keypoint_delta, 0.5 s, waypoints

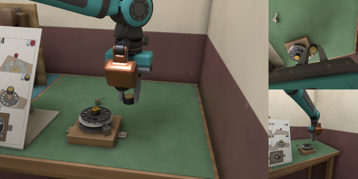R -7 284 586, 1 100 0, 98 -1 -21, 29. Camera 1189, 1 41 91, 100 -2 0

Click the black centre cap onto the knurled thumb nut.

R415501481506501495493501503
